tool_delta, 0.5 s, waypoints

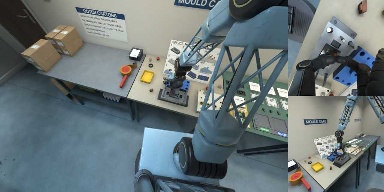R 228 743 502, -1 100 2, -22 -2 98, 0, tips 0 -12 157, 30 124 157, 0 8 160, -30 124 157. Base. Camera 788, 0 86 52, 100 0 0

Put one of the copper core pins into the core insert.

R500499524t500517488i500490509m500471478r500491507 B500500500
